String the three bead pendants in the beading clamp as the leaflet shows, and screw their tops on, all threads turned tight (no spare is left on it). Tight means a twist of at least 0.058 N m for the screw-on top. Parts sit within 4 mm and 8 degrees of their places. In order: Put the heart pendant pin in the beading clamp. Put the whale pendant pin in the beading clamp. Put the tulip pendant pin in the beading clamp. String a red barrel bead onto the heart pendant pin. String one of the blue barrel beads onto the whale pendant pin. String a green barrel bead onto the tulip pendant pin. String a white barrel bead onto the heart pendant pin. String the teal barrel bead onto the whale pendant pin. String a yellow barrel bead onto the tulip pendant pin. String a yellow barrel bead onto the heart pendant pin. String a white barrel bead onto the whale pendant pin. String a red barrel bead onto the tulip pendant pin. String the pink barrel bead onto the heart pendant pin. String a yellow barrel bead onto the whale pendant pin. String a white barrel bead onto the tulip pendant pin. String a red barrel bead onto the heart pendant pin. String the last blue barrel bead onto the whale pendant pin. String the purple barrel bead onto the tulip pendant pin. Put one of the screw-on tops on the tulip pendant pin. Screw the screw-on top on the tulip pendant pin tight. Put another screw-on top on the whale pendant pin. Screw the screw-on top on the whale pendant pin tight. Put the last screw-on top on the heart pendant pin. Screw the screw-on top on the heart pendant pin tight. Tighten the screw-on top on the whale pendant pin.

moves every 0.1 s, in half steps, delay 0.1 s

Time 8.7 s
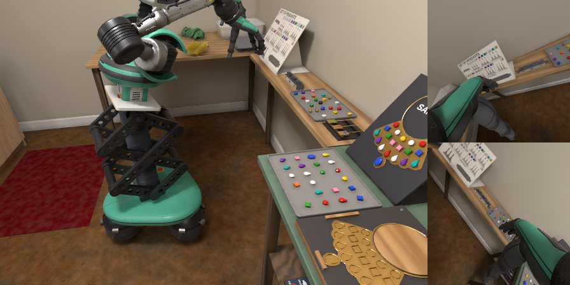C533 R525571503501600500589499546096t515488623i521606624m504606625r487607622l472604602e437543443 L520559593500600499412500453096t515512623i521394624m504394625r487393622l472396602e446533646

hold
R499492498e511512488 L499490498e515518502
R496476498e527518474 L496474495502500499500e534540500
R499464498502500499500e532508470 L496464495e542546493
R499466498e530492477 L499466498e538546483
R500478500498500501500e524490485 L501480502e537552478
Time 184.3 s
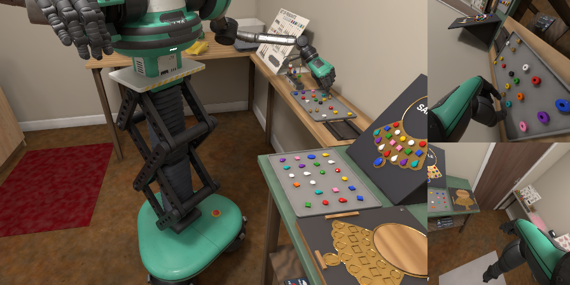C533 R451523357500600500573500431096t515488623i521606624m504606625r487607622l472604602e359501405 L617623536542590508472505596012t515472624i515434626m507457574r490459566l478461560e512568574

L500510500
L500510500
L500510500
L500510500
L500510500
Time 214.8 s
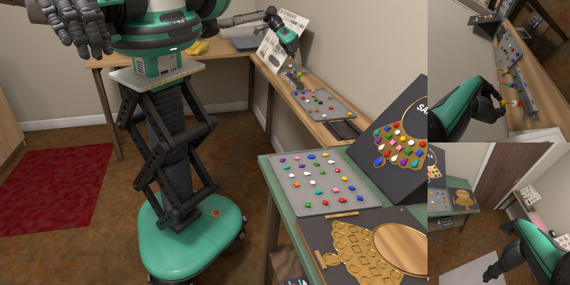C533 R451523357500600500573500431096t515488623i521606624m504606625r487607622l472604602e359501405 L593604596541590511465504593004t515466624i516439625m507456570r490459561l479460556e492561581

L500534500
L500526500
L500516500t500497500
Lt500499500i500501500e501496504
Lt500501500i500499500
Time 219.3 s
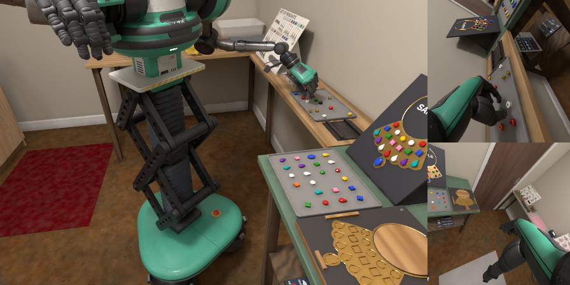C533 R451523357500600500573500431096t515488623i521606624m504606625r487607622l472604602e359502405 L595623522540591514457505590012t515472625i515434625m507456574r490460566l478461559e490575569

L500510500
L501510502
L501508502
L501508502
L500510500
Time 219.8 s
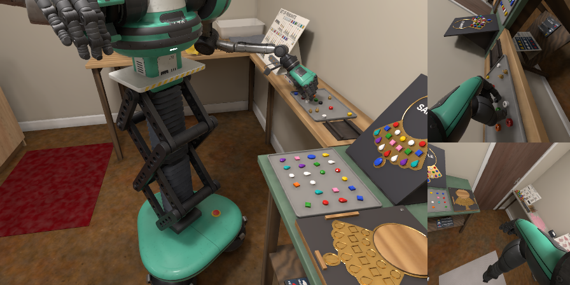C533 R451523357500600500573500431096t515488623i521606624m504606625r487607622l472604602e359502405 L595626522540591514457505590012t515472625i515434625m507456574r490460566l478461559e490575569

L502510499
L500508500
L500506500
L500508500
L500508500
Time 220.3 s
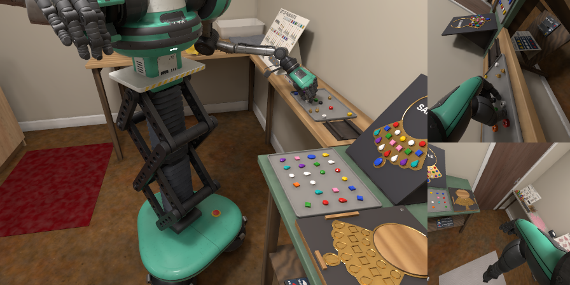C533 R451523357500600500573500431096t515488623i521606624m504606625r487607622l472604602e359502405 L595628522540591514457505590012t515472625i515434625m507456574r490460566l478461559e490575568

L500500500
hold
Lt501500500
hold
hold
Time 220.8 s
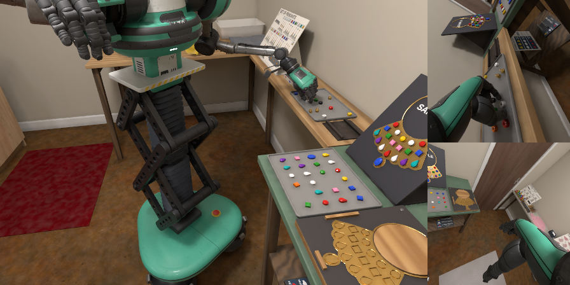C533 R451523357500600500573500431096t515488623i521606624m504606625r487607622l472604602e359502405 L595628522540591514457505590012t515472624i515434625m507456574r490460566l478461559e490575568

hold
L500500500503498500500
Lt500497500i500502500
L500500500t500495500i500504500
Li500504500
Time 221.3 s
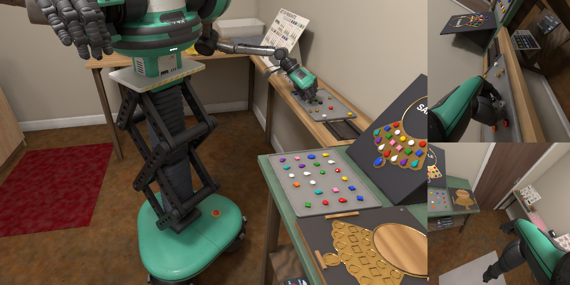C533 R451523357500600500573500431096t515488623i521606624m504606625r487607622l472604602e359502405 L595628522540590516456503590009t515470624i515436625m507456574r490460566l478461559e490576568

Lt500495500i500505500
Lt500495500i500505500
Lt500499500i500501500
Lt501497499i501503499m500500499r500500499l501500499
Lm500500497r500500497l501499498
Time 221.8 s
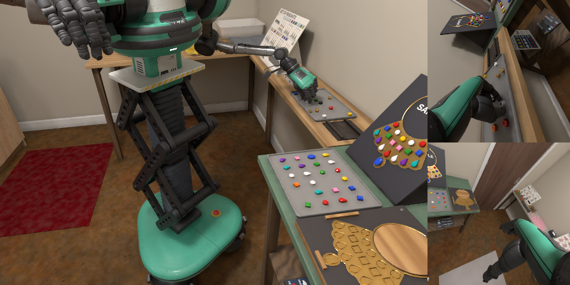C533 R451523357500600500573500431096t515488623i521606624m504606625r487607622l472604602e359502405 L595628522540590516456503590005t515467625i515439626m507456574r490460566l479461559e490576568

Lt501494499i501506499
Lm500500497r500500497l500500498
Li500505499m500500498r500499498l500500498
hold
hold
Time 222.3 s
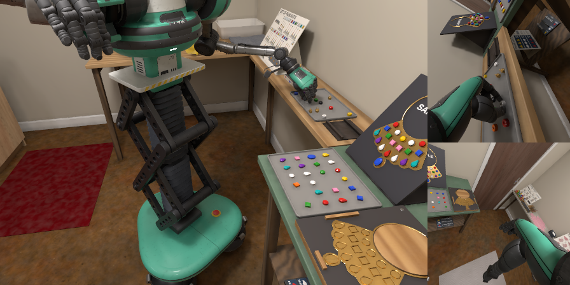C533 R451523357500600500573500431096t515488623i521606624m504606625r487607622l472604602e359502405 L595628522540590516456503590004t515467625i515440626m507456570r490459562l479460556e490576568

L500488500
L500476500
L501470502
L500474500
L500484500
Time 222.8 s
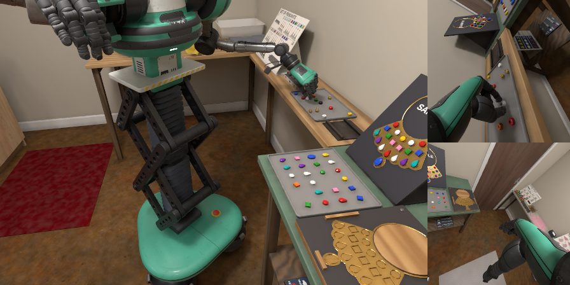C533 R451523357500600500573500431096t515488623i521606624m504606625r487607622l472604602e359502405 L595622522540590516456503590004t515467625i515440626m507456570r490459562l479460556e490575569

hold
hold
hold
L500488516500502500500
L500474537
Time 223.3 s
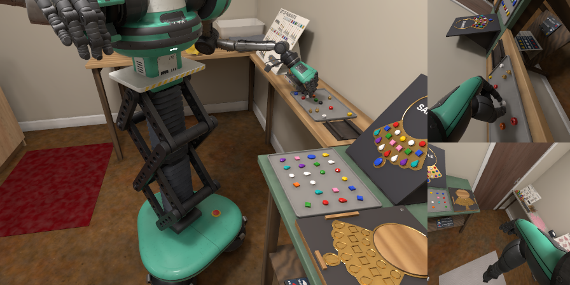C533 R451523357500600500573500431096t515488623i521606624m504606625r487607622l472604602e359502405 L595621523540590516457503590004t515467625i515440626m507456570r490459562l479460556e490574570

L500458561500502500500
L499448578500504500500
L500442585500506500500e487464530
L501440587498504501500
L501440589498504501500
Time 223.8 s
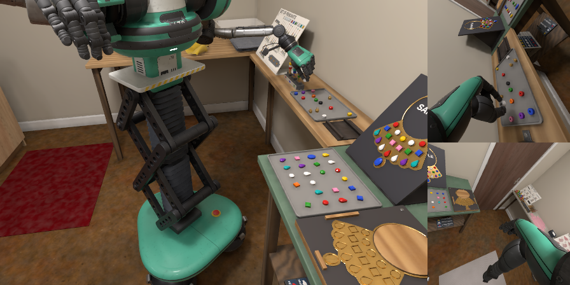C533 R451523357500600500573500431096t515488623i521606624m504606625r487607622l472604602e359502405 L595607543540590514460504592004t515467625i515440626m507456570r490459562l479460556e487565578

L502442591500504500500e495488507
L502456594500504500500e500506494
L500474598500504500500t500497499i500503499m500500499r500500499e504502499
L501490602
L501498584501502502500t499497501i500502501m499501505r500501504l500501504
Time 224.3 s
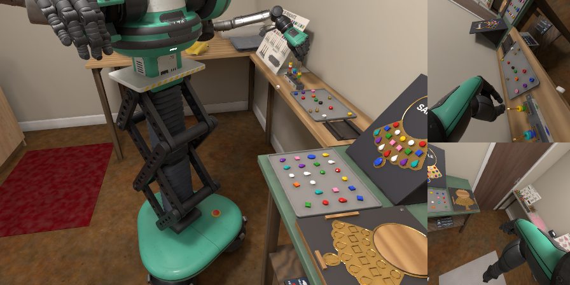C533 R451523357500600500573500431096t515488623i521606624m504606625r487607622l472604602e359502405 L595597569541590511464505593000t516461624i516445624m507456569r490459561l479460556e487563579

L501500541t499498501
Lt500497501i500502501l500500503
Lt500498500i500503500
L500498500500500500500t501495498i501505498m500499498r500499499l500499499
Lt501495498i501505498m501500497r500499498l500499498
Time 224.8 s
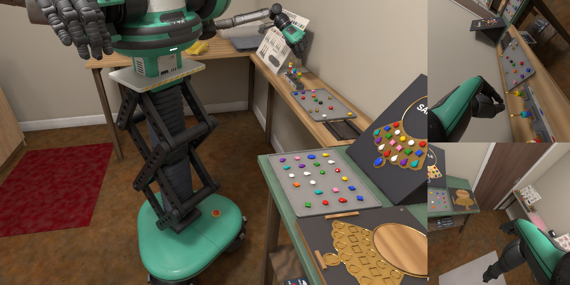C533 R451523357500600500573500431096t515488623i521606624m504606625r487607622l472604602e359502405 L595597574541590511465505593000t515459625i516447626m506457574r490460566l478461559e488562580

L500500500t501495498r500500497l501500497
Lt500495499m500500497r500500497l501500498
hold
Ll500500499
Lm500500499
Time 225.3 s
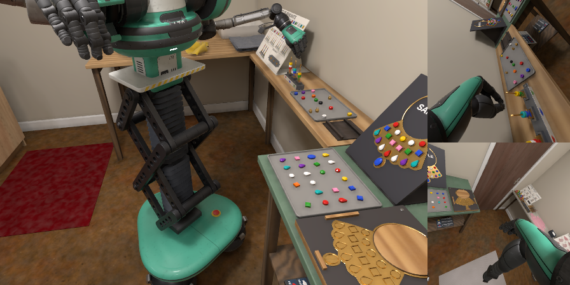C533 R451523357500600500573500431096t515488623i521606624m504606625r487607622l472604602e359502405 L595597574541590511465505593000t515458625i516447625m506456570r490459562l479460556e488562580

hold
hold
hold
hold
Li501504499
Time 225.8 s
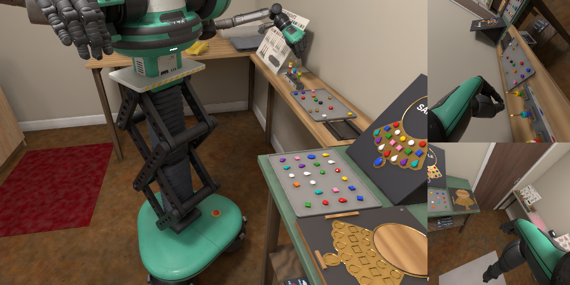C533 R451523357500600500573500431096t515488623i521606624m504606625r487607622l472604602e359502405 L595597574541590511464505593000t515458625i516447626m506456569r490459562l479460556e488562580

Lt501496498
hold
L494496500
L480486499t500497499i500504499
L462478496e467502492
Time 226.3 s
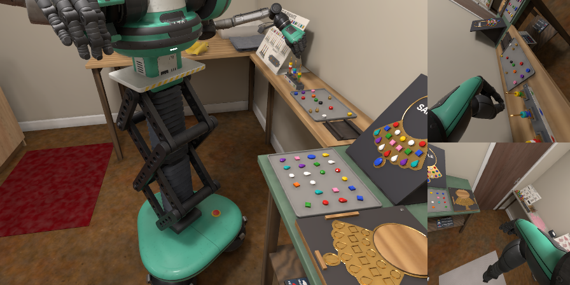C533 R451523357500600500573500431096t515488623i521606624m504606625r487607622l472604602e359502405 L593595574541590511464505593000t515458624i517446626m506456569r490459562l479460556e486562580

L437472491501498504500e452514478
L416472491504498507500i501503499e440518470
L406480492505498512500e437518464
L403486492507496515500e434506467
L405488498507496515500
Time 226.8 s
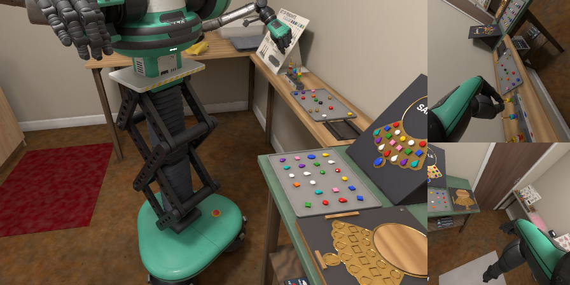C533 R451523357500600500573500431096t515488623i521606624m504606625r487607622l472604602e359502405 L571590572534593516462498592000t515458624i517447626m506456569r490459562l479460556e470565572

L409490505506496516500e441496469
L415492515506496516500e456502467
L426496527507494518500e468496478
L439500540511492525500e488496495
L448502547513490531500e503488513
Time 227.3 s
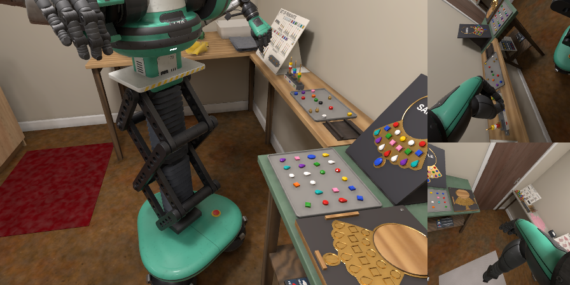C533 R451523357500600500573500431096t515488623i521606624m504606625r487607622l472604602e359502405 L548588578518595525458485590000t515458624i517447626m506456569r490459562l479460556e459564565

L458502558513490534500e506474529
L464504568515490535500
L466506574515490532500
L471506570515492529500
L479504555511494522500
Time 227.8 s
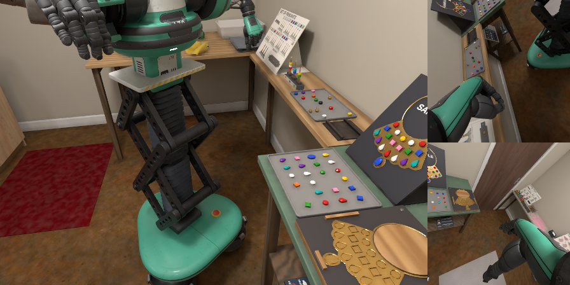C533 R451523357500600500573500431096t515488623i521606624m504606625r487607622l472604602e359502405 L537589596487592537459461582000t515458624i517447626m506456569r490459562l479460556e461556574

L488502535507496515500
L493502517505498509500
L498500507
hold
hold
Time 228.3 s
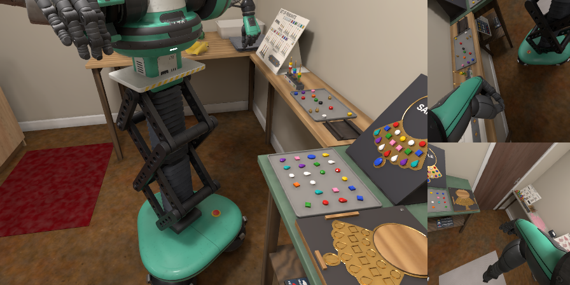C533 R451523357500600500573500431096t515488623i521606624m504606625r487607622l472604602e359502405 L535590601480589540460455580000t515458624i517447626m506456569r490459562l479460556e462553577

L500500500
hold
hold
Lt501499499i500501500
Lt512498499i499481503m500501510r500500502
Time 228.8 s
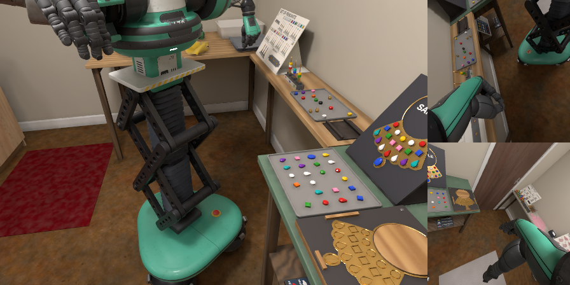C533 R451523357500600500573500431096t515488623i521606624m504606625r487607622l472604602e359502405 L535590601480589540460455580000t515458624i517446626m506456569r490459562l479460556e462553577

Lt535483490i500447498m498488539r499500525l501502508
Lt547470478i511422480m498443555r495470555l497492534
Lt541461465i514429466m499391522r488417547l483456548
Lt522468469i512459472m501403494r488397510l471420522
Lt507482482i509485485m502445476l474428497
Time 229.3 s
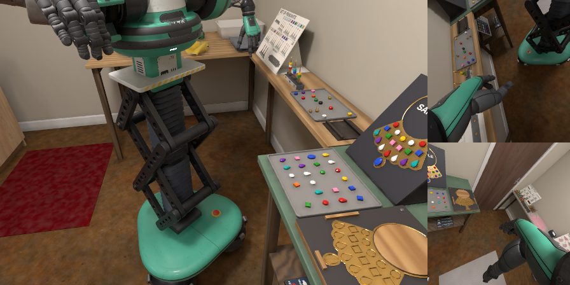C533 R451523357500600500573500431096t515488623i521606624m504606625r487607622l472604602e359502405 L535590601480589540460455580045t570421593i528361603m504361616r480388619l463422606e462553577

Lt499492494m501486487l486456477
Lt498497499i504496495m501492491r499490489l497485486
Lr499494493l500494493
Li501496495
Li500497496
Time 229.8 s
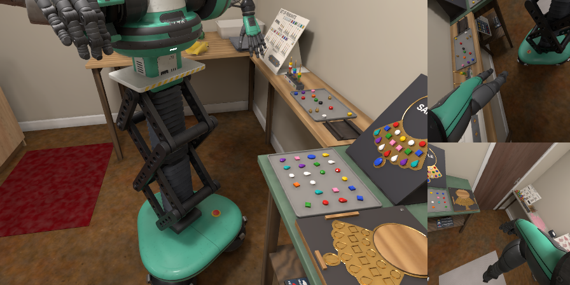C533 R451523357500600500573500431096t515488623i521606624m504606625r487607622l472604602e359502405 L535590601480589540460455580048t569413587i534356596m506343598r477352594l451377583e462553577

Lt499497497i499498498l500499499
Lt496493495i496500501m499501502r502501501l501499500
Lt492488491i494501502m499502503r503502502l504500501
Lt489487491i494502503m499504504r505502503l507501503
Lt492492494r504502503l507499501
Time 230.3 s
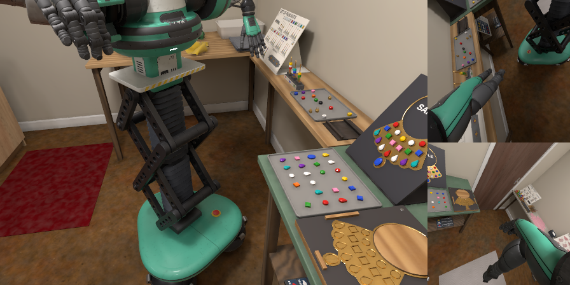C533 R451523357500600500573500431096t515488623i521606624m504606625r487607622l472604602e359502405 L535590601480589540460455580036t562402578i528356596m505345601r480354595l455378585e462553577

Lt493495497m499501501l505498498
Lr501501501l502498498
Lt498499500i500500499l501499498
Lt499499499 B499499500
Li500500499 B497493500
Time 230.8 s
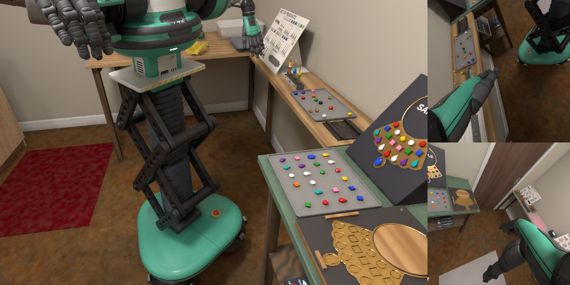C533 R451523357500600500573500431096t515488623i521606624m504606625r487607622l472604602e358502405 L535590601480589540460455580030t555397575i527357597m504346602r482355597l460378586e462553577

Ll500499499 B493483500
Ll499498498 B490475500
Li500500501 B489472500
Ll500498498 B489473500
Ll500498498 B491480500
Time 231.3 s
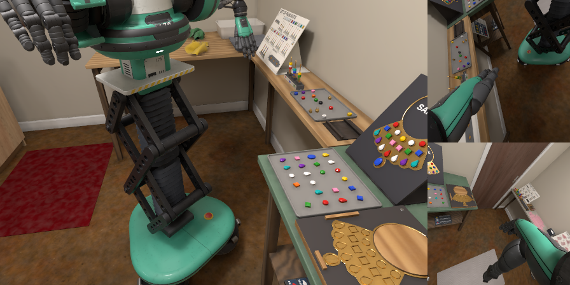C533 R438523351501600500573500431096t515488623i521606624m504606625r487607622l472604602e346502399 L522589595480589540460455580030t555396574i527356597m504346602r482355597l460377585e450553571

B495490500
B493496500
B481497500
B466494500
B454491500
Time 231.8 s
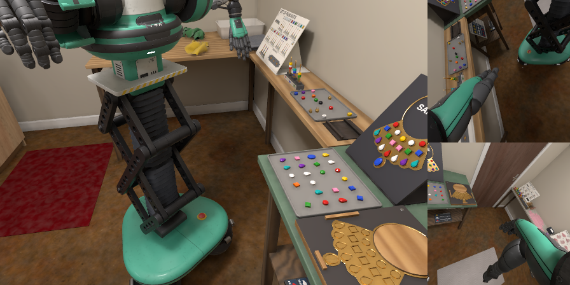C533 R433523354499600500573501431096t515488623i521606624m504606625r487607622l472604602e337502403 L516590599479589540461454580030t555396574i527356597m504346602r482355597l460376584e441553575

B448490500
B449491500
B455492500
B466494500
B481497500
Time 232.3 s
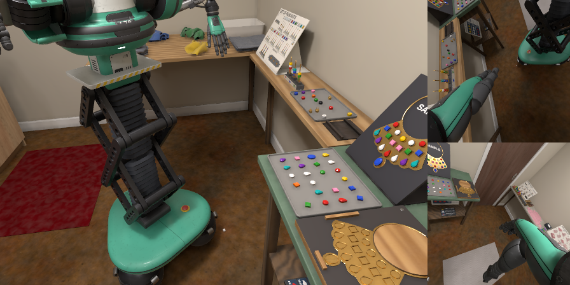C533 R407523370501600500573499431096t515488623i521606624m504606625r487607622l472604602e316502416 L492590614481590540460456580030t555396574i527356597m504346602r482355597l460376584e420553588

hold
hold
hold
hold
hold
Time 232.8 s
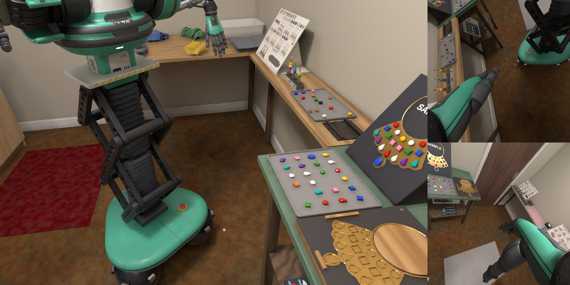C533 R408523369500600500573500431096t515488623i521606624m504606625r487607622l472604602e315502417 L492590614480589540460455580030t555396574i527356597m504346602r482355597l460376584e418553589

hold
L502504499500498500500
L505514493498492501500
L508530491495484504500
L508544488491476505500
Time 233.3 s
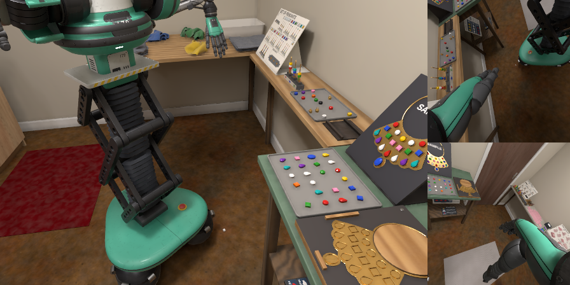C533 R407523369500600500573500431096t515488623i521606624m504606625r487607622l472604602e315502417 L492593613477590537456456578030t555396574i527356597m504346602r482355597l460376584e419554589

L510560481490470506500e510518494
L513576473489464509500e512522492
L515590463489456512500e516530488
L518602450489450515500e518536484
L516610439487448519500e521538482
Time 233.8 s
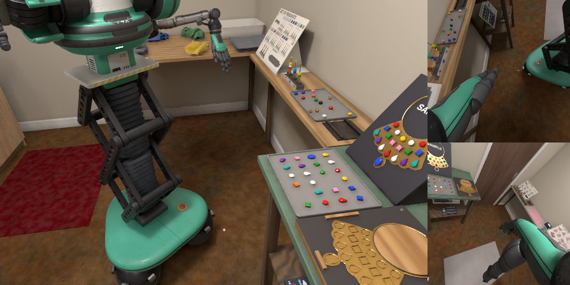C533 R407523370500600500573500431096t515488623i521606624m504606625r487607622l472604602e315502417 L495615603457589515434457561030t555396574i527356597m504346602r482355597l460376584e423562586

L514620427490444522500e524540479
L513626414493442525500e526542475
L511630403494442527500e529542472
L506630391498444528500e529542469
L503628381502444527500e529540467
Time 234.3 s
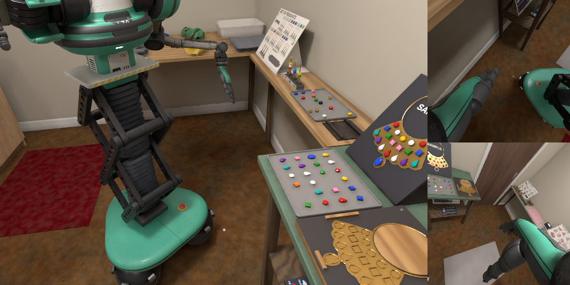C533 R407523370500600500573500431096t515488623i521606624m504606625r487607622l472604602e315502417 L497649578436574480423441525030t555396574i527356597m504346602r482355597l460376584e432573580

L497624375505446527500e531538465
L490618373510450526500e534536463
L486612374513454524500e532534461
L482602378517456520500e532530461
L478592384519460515500e531528462
